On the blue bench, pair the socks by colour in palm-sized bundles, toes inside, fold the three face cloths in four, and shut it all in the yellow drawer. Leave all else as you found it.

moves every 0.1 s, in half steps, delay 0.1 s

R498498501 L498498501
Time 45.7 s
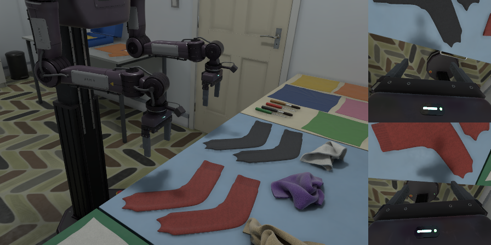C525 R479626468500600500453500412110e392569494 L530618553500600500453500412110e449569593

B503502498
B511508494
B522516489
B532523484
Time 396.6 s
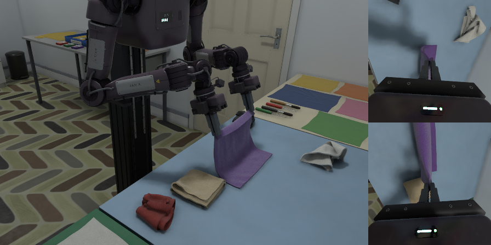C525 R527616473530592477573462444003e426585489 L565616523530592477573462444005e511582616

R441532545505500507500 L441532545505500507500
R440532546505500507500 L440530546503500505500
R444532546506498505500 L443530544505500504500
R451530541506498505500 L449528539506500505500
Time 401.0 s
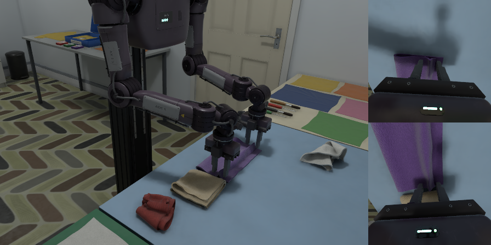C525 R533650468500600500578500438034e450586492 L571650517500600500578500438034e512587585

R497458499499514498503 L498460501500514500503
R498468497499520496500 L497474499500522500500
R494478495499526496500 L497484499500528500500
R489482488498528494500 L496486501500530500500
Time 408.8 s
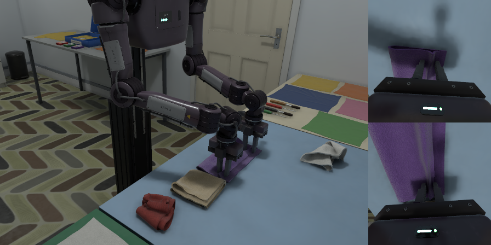C525 R536656473500600500579500439018e453585488 L568655512500600499579499439028e512586582

R502504496 L503504498500500500500
R502504499500500500505 L502504499500500500505
R502504499 L502504499
R502504499500500500505 L502504499500500500504
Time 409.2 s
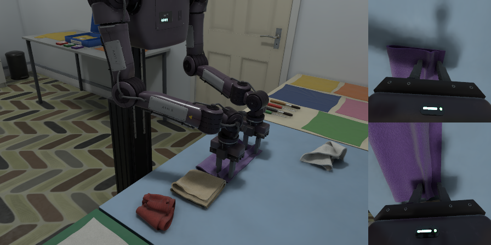C525 R538656472500600500579500439038e455585487 L569655512500600500579500439038e513586581

R503504498 L503504498
R502504499 L503504498
R501504497499500498497
hold
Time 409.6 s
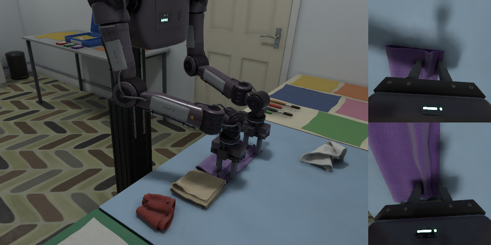C525 R538656471499600500579501439043e456584487 L569655511499600500579501439042e514586580

R500504500499500498509
hold
hold
hold
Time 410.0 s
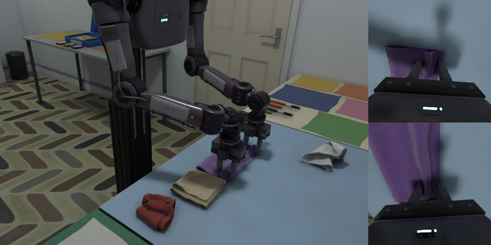C525 R539656471500600500579500439042e456584487 L569655511499600500579501439042e514586580

hold
hold
R497486502 L501488502
R497470502 L503474501
R502468499 L507472495
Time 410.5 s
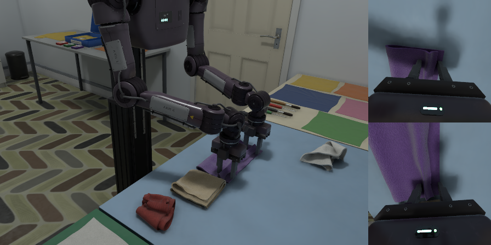C525 R538654471500600500579500439042e455585488 L570654511499600500579501439042e514586580

R507474495 L509476492
R509488492 L514488488
R510500490 L515502487
R505512494 L512510492
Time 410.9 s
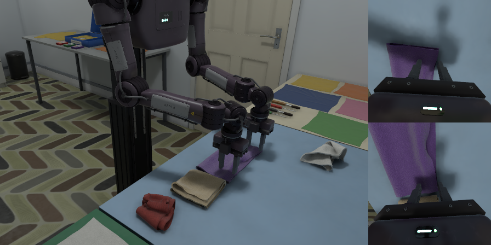C525 R540649470500600500579500439042e457585489 L572650509500600500579500439042e516586579

R501516497 L503514498
R498516501 L498512501
R498512501 L498510501
R502510499 L500508500
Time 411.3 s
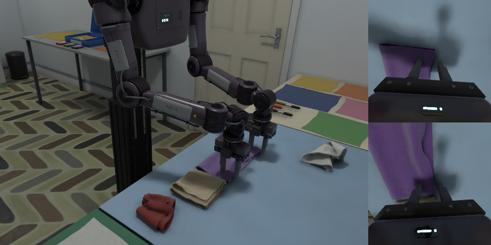C525 R541653469500600500579500439042e458584487 L574653508499600500579500439042e517586577

R503508498 L503506498
R507506495 L505506497
R510504493 L507504495
R510502493 L505502494
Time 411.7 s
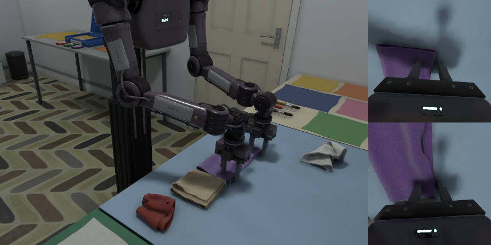C525 R542655468500600500579500439042e459583485 L575655507499600500579500439042e517585576

R510502493 L505502494
R512500492 L508500494
R510498493 L510498493
R510492493 L508494494
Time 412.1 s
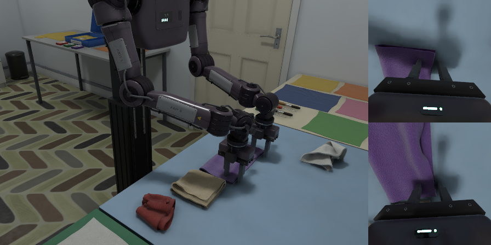C525 R545655466500600500579500439042e462582484 L576655506499600500579500439042e519585574

R507484493 L507484495
R503470498 L502470499
R500460500 L499460503
R497472502 L498474504
